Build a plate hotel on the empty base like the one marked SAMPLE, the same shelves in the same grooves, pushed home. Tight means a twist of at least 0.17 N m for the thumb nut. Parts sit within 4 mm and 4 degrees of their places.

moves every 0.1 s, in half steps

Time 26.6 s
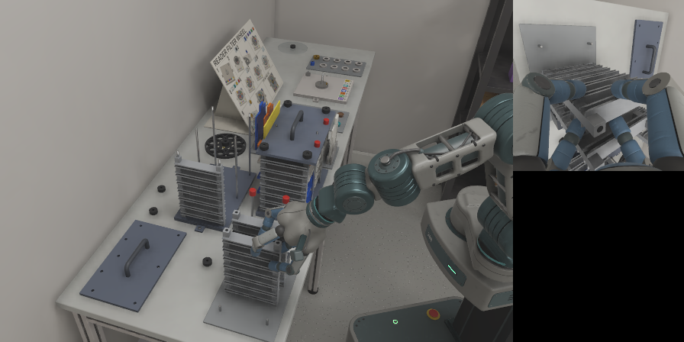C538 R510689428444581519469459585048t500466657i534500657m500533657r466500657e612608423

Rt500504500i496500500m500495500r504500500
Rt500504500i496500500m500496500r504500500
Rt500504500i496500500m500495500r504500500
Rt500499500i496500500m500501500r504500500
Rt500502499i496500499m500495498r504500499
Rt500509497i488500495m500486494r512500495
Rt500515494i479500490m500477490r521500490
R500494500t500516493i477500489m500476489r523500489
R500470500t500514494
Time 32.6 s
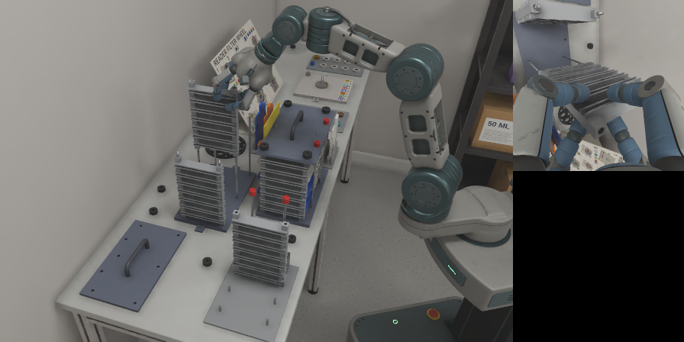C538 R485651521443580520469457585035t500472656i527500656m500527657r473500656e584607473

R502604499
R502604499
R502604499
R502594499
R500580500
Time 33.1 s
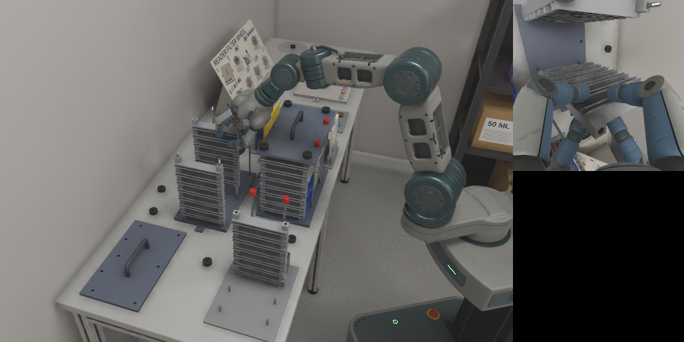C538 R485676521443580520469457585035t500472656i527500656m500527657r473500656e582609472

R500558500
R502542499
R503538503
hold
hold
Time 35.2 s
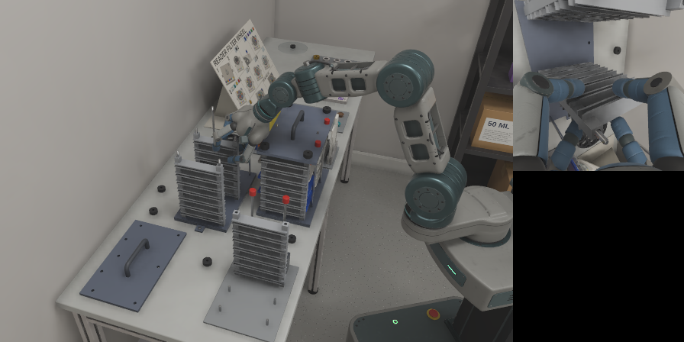C538 R484687521444580521469456585054t500464657i536500657m500537657r465500657e580610473

R506464504
R506434504
R503414503r499500500
R503412492r503500500
R508414473r504500500
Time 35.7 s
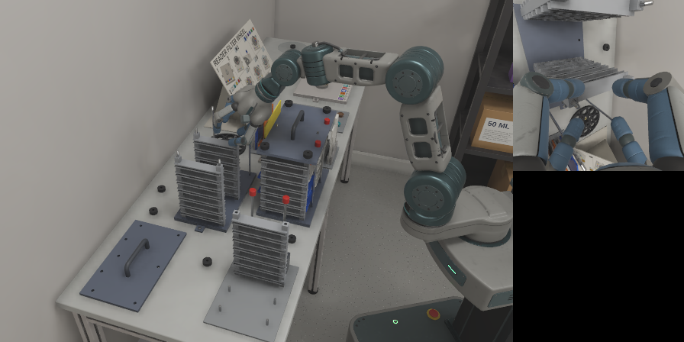C538 R486671521443580521470457585054t500464657i536500658m500537657r459500658e584608472

R519426444
R530456410r502500500
R538484387
R543498379499500498500
R544500380
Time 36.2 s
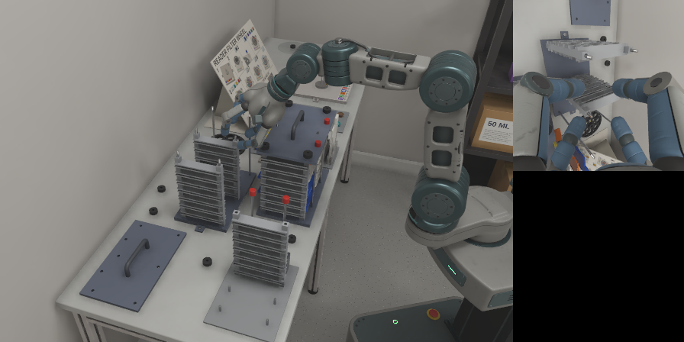C538 R492661500443580520470457585054t500464657i536500658m500537657r463500658e597604456

R545502384
R544502382
R544502380499500498500
R542504381
R542504381
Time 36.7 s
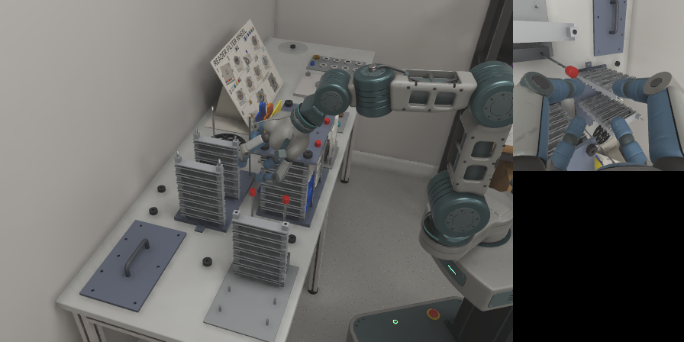C538 R504661465443580520469457585054t500464657i536500658m500537657r463500658e612603442

R540512388499498498500
R536532403
R526552430499500498500
R514562461
R504552485
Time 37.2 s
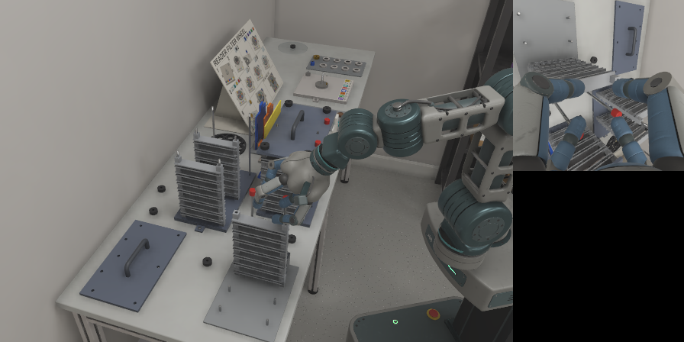C538 R512671443444581519469458585054t500464657i536500658m500537657r463500658e618603436

R501528497
hold
hold
hold
R499514503e497500493
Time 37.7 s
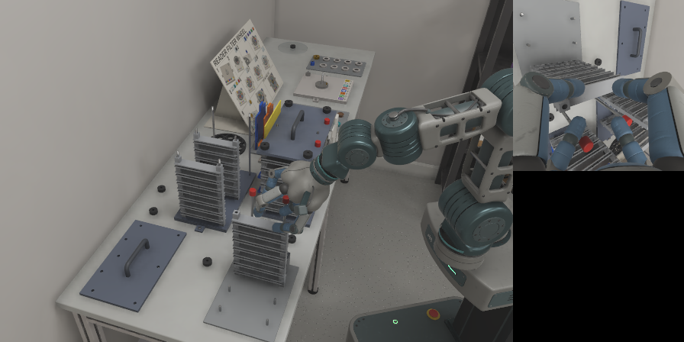C538 R512674443444581519469458585054t500464657i536500658m500537657r463500658e617603436

R501528502499500498500
R502534499
R501534502
R501536502
R500534500
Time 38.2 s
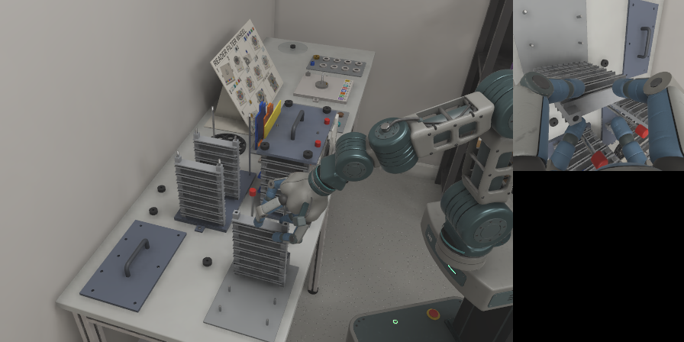C538 R512683443445581519468459585054t500464657i536500658m500537657r463500658e615603435

R500534500
R500530500
R502518499
hold
hold
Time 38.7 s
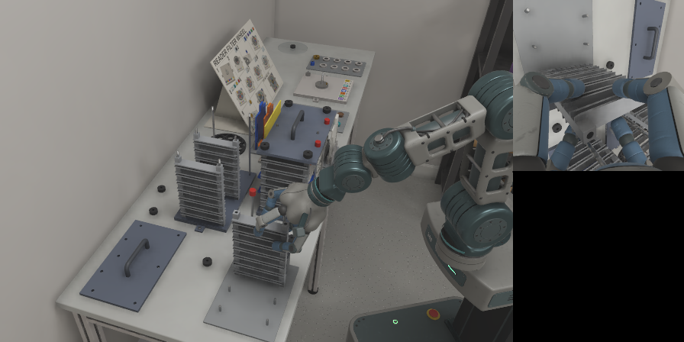C538 R513689443445581519468459585054t500464657i536500658m500537657r463500658e612603435

hold
Rt500505500i495500500m500496500r506500500
hold
Rt500505500i495500500m500496500r506500500
Rt500505500i495500500m500496500r506500500
Rt500505500i495500500m500496500r506500500
Rt500499500i495500500m500496500r501500499
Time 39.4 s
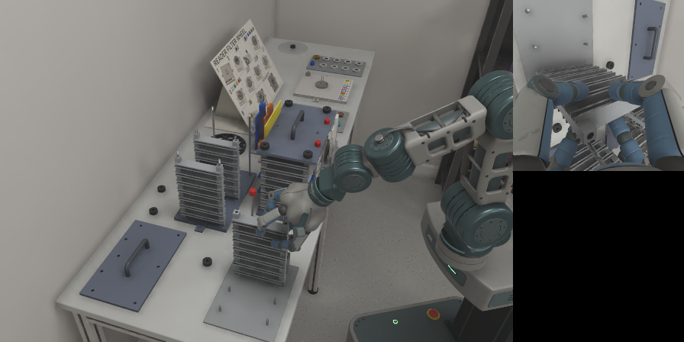C538 R513689443445581519468459585042t500470658i529500658m500531657r470500658e612603435

Rt500499500i499500500m500499500
Rt500507497i491500496m500492497r512500495
Rt500514495i482500492m500483493r521500492
Rt500518493i475500488m500476489r527500488
R501494502t500516493
R501470502
R498440501m500479490
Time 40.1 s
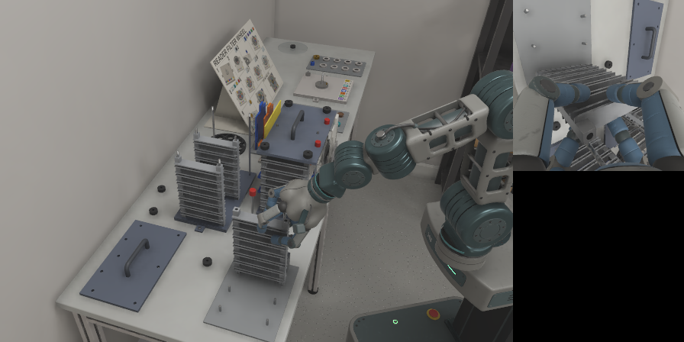C538 R512685443445581519468459585036t500473657i527500657m500528656r472500657e613603435

R498422501
R495416502
R483408505499500503500
R471400508498500505500
R454396514494500507500
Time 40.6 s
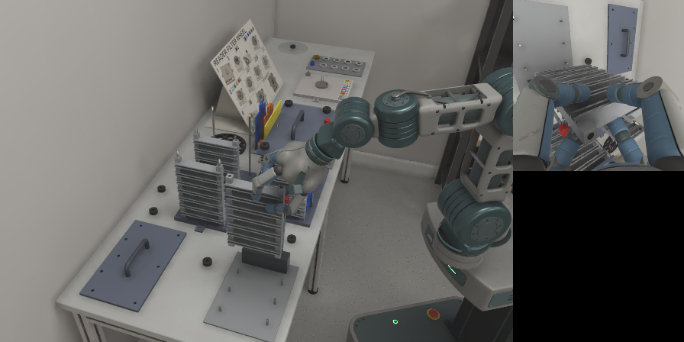C538 R508661444443580517469459586036t500473657i527500657m500528656r472500657e617603437

R439398520493498510500
R426404526492498512500
R421408530490498513500
R423412545492500512500
R431416561495500509500
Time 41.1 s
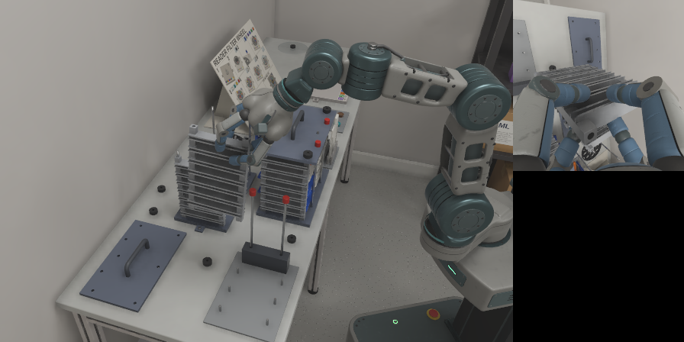C538 R489637453436576512472463589036t500473657i527500657m500528656r472500657e602604442

R445424579
R460430594503502501500
R477440606505504498500
R491450613509504496500
R499460618510504493500
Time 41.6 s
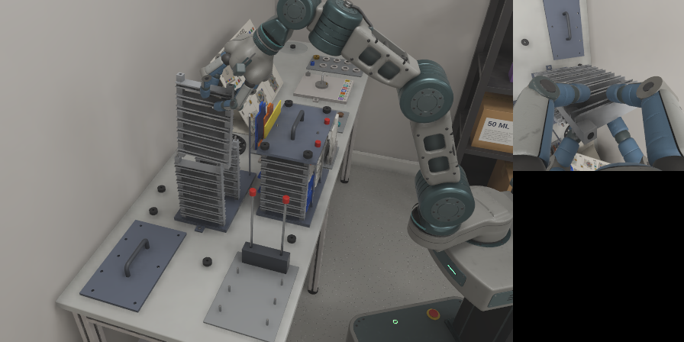C538 R482621481439578516472460588036t500473657i527500657m500528656r472500657e583608454

R505468620508504492500
R507480621506502493500e462516582
R510488627507502495500e487496595
R513494625503500497500e503490601
R512500617502498499500i478501489r526501488e509492610
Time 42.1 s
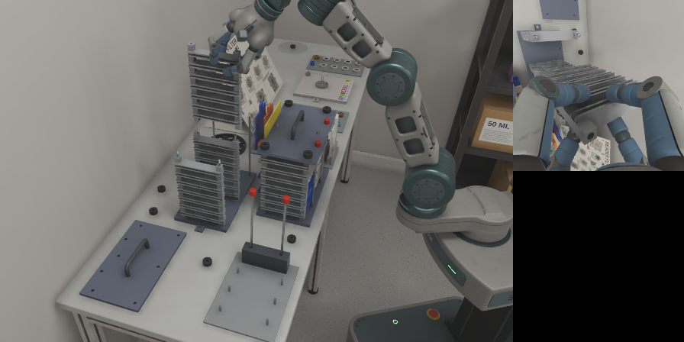C538 R485618513444580520471458586036t500473657i527500657m500528656r472500657e574611476

R515506618502498499500e516496615
R517508617500498500500e515508624
R516512615498496501500e507524630
R518518615497496499500e484550623
R515522594e474558595
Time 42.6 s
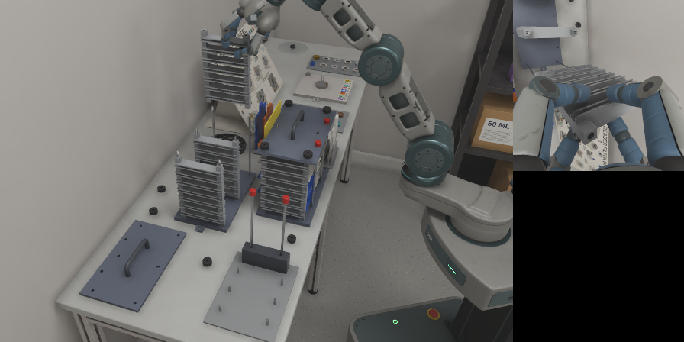C538 R490621541445581519469458585036t500473657i527500657m500528656r473500657e575615507

R508526564500498500500e476554561
R503526531e500526530
R502526510e521502513
R503516501e519494505
Ri478501489r526501487e507496501
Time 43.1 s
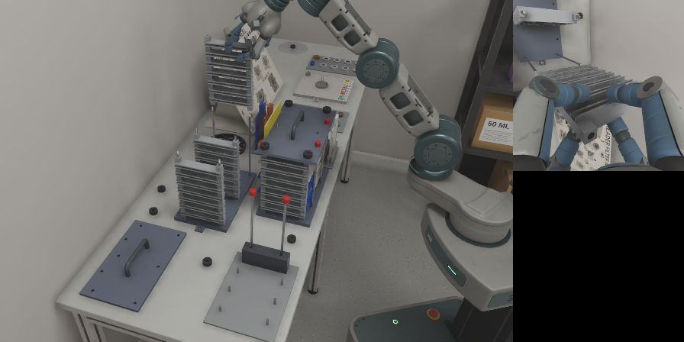C538 R491628550445581519468459585036t500473657i527500657m500528656r473500657e576622515

hold
hold
hold
hold
R502500499499498503500
R504504498500498504500
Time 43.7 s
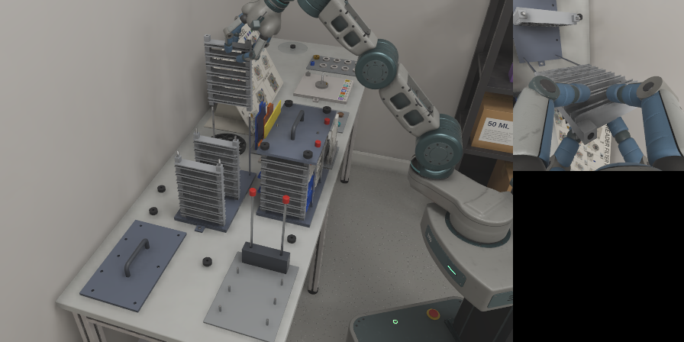C538 R491628550444581518467459585036t500473657i527500657m500528656r473500657e576622516

R505508498i478501490m501479490r526501487
R507506495499500503500i478501490m501479490r526501487
R503506497i478501490m501479490r526501487
R503510501i478501490m501479490r526501487
R503508501i478501489m501479490r526501487
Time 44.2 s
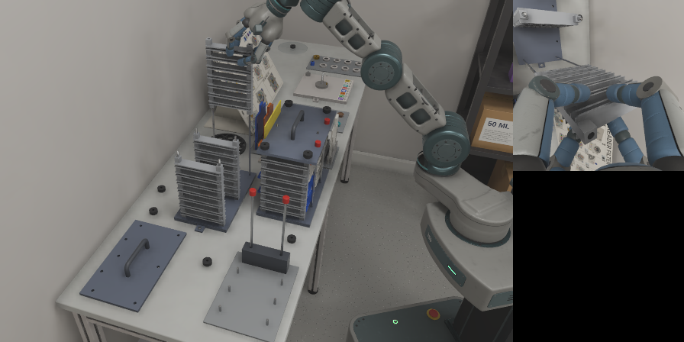C538 R492631550443580518468459585036t500473657i527500657m500528656r473500657e579624517

R502508499i478501489m501479490r526501487
R500508500i478501490m501479490r526501487
R499508498i478501490m501479490r526501487
R502508499i478501490m501479490r526501487
R502508499i478501489m501479490r526501486
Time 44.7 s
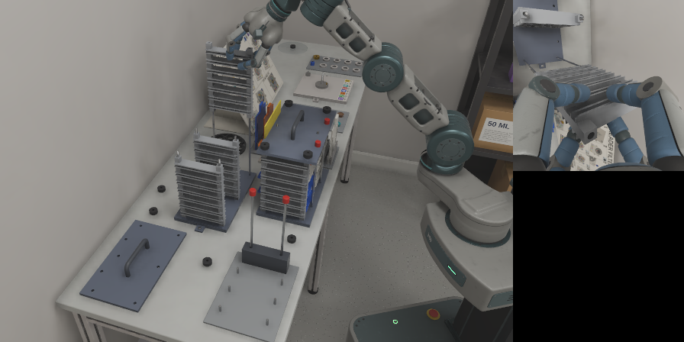C538 R492634550443580518468458585036t500473657i527500657m500528656r473500657e580625517

R500506500i478501489m501479490r526501486
Ri478502490m501479490r526501487
Ri478502490m501479490r526501487
R502498499i478502490m501479490r526502487
Ri478502490m501479490r526502487
Ri478502490m501479490r526502487
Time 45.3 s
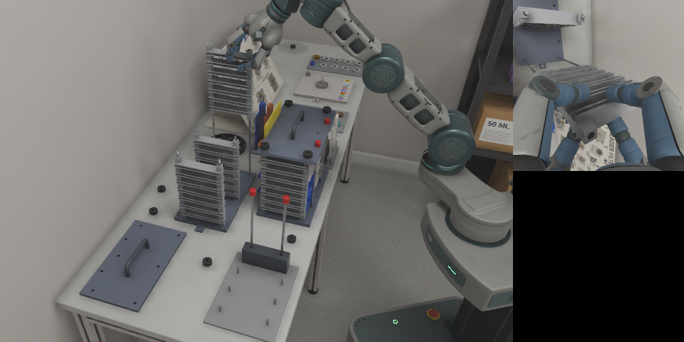C538 R492635550443580518468459585036t500473657i527500657m500528656r473500657e580626517

R502510499i478502490m501479490r526502487
R502534499i478502490m501479490r526502487
R503562501i478502490m501479490r526502487
R501586502i478502490m501479490r526502487
R500600500i478502489m501479490r526502486e519588513
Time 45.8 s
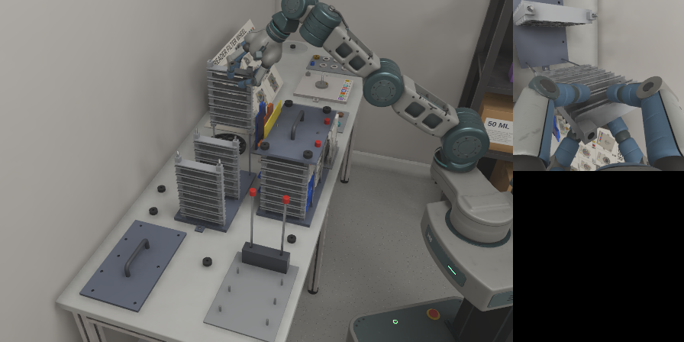C538 R492647550443580518468458585036t500473657i527500657m500528656r473500657e582636519

R500604500i478502489m501479490r526502486
R504604500i478502489m501479490r526502486
R504604498i479502490m501479490r526502486e554546513
R502600499i479502490m501479490r526502486e552524508
R502590499i479502490m502480490r526502486e543514503
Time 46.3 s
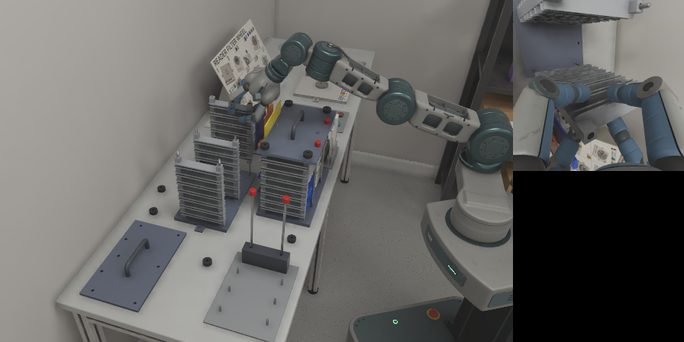C538 R492678550443580518468458585036t500473657i527500657m500528656r473500657e593651521

R502574499i479502490m502480490r526502486e529508501
R502550499i479502490m502480490r526502486e520498500
R504542498i477500489m500479490r525500489e517498499
R503538501e521510497
R503532501
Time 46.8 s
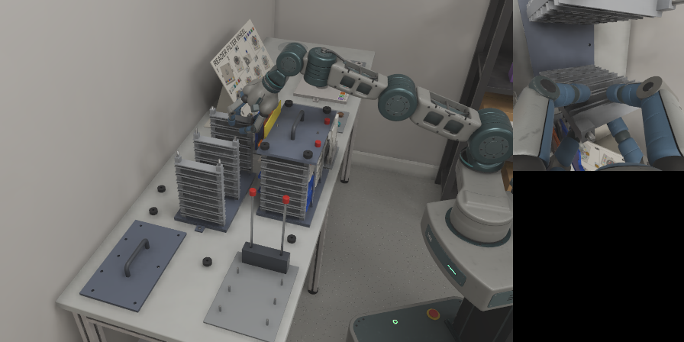C538 R492686549448584516465462586035t500473657i526500657m500528656r472500658e594648522

R503524501504500514500
hold
hold
hold
hold
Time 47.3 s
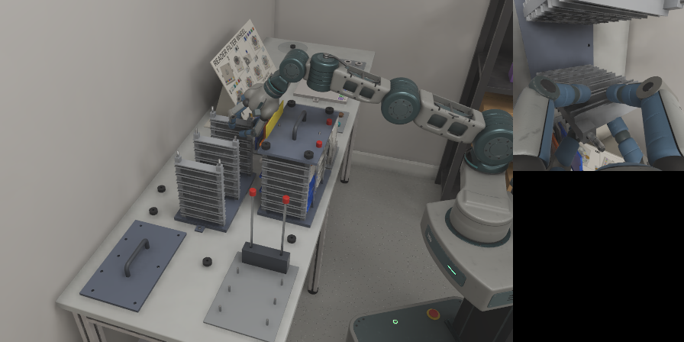C538 R492687549444581517467459585035t500474656i526500657m500528656r472500658e597651521

R502498499500500500500
hold
hold
hold
R500498500500500500500
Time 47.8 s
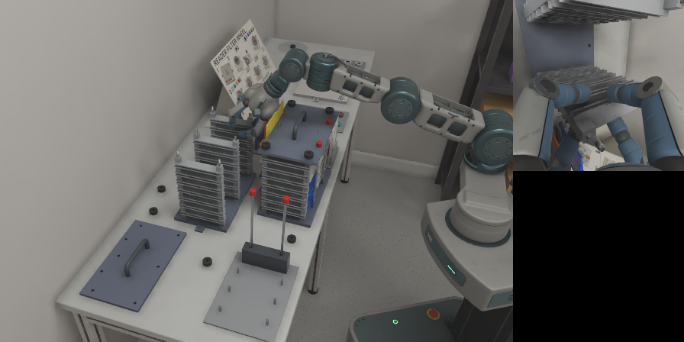C538 R492687549445582517467460585035t500474656i526500657m500528656r472500658e596650522

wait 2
R502498499
hold
R502500499501500502500t500507497i488500495m500489495r514500494
R502500499502500505500t500499500i499500500m500499500r501500500
R503502501502500505500t500498500i502500500m500502500r498500500
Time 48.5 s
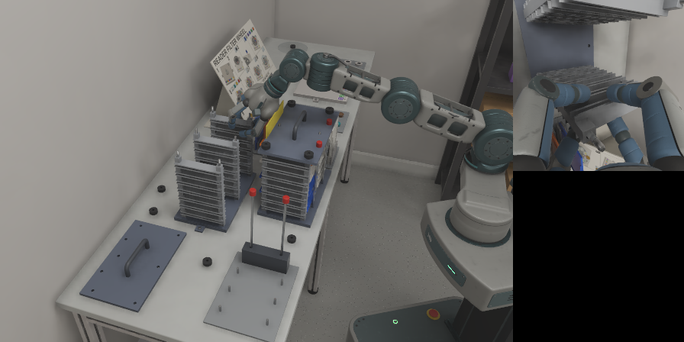C538 R492687549444581517467459585037t500473656i527500657m500529657r471500658e597651521

Rt500496500i504500500m500504500r496500500
Ri504500500m500504500r496500500
R502500499502500504500t500497500i503500500
Rm500502500
Rt500500499
Rt500501500
hold
R503486501
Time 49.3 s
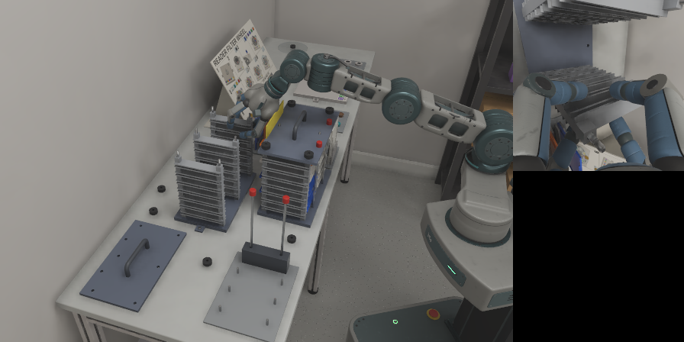C538 R492687549443581517467459585046t500469656i532500658m500534657r466500658e597651521

R503460501
R503440501t500499501i502500500m500499500r498500500
R502438499t500498501m500500501r499500499
R500454500t500497501i502500500
Rm500501500
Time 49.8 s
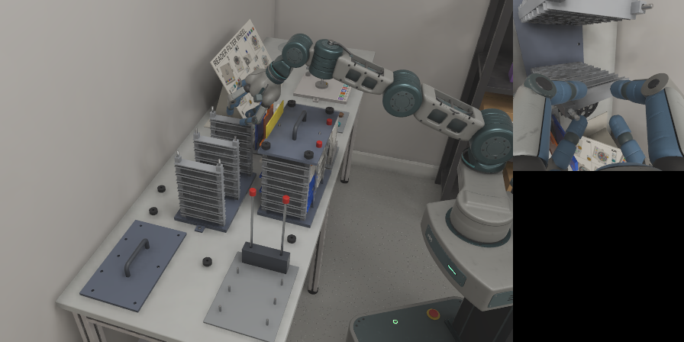C538 R492675550443580517468458585047t500467657i534500658m500534658r465500658e596645521

R500494500
hold
hold
R500496500
R500486500e497490499
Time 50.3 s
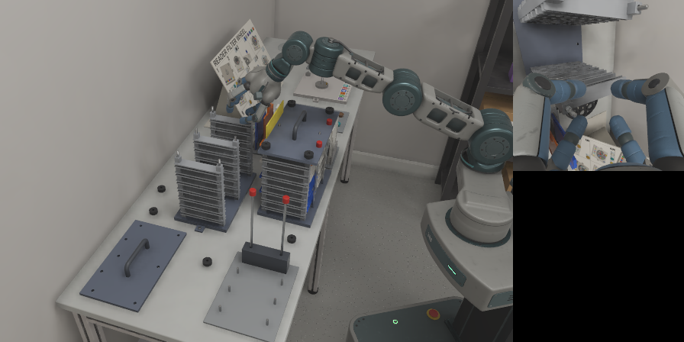C538 R492674550442580518468458585049t500466658i534500658m500534657r466500657e596644521

R500474500e498478501
R500474500e500474500
R500486500
hold
hold
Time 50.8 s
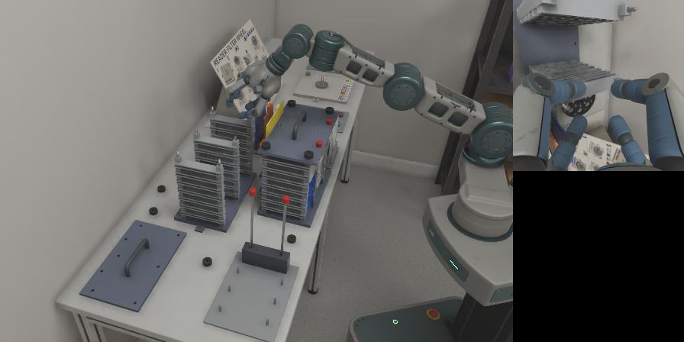C538 R492670549442580518468458585049t500466658i534500658m500534657r466500657e596640521

hold
R497482479502498499500
R495462459504494500500
R489436441507490501500
R486414434510490502500
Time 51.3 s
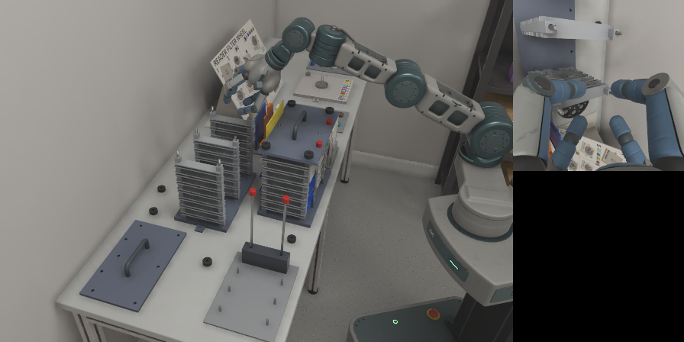C538 R490659541441579518464455581049t500466658i534500658m500534657r465500657e595636517

R483410422508490503500
R484420409506488504500
R485440395502488505500
R487462386500490504500
R488482379497490503500
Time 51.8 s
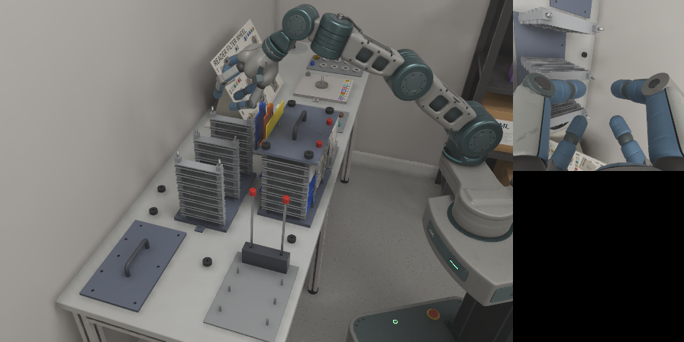C538 R486643514436576513457451576049t500466658i534500658m500534657r465500657e591624505

R489494376495490502500e488498448
R492502377492490501500
R493510374492488501500
R496518377492490501500
R499524378492490501500
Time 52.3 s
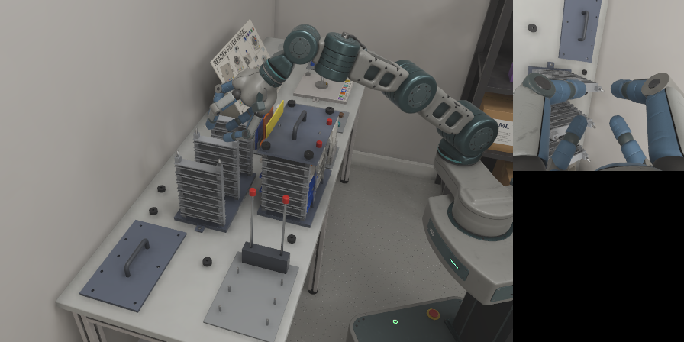C538 R483646480434575502451456575049t500466658i534500658m500534657r465500657e589625492

R504532380493490499500
R510540384495490498500
R518552387498492495500e498524451
R526560395500492491500
R531568401503494488500
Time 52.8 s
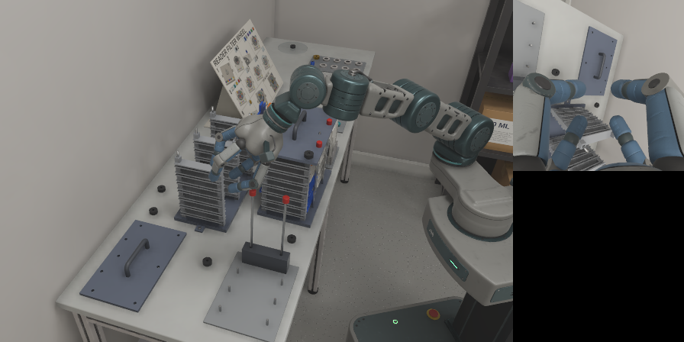C538 R487657453437578495444460572049t500466658i534500658m500534657r465500657e588630480

R538576411504496485500
R543582418506496484500
R546586425507496482500
R548588426507496482500
R547586423507496482500
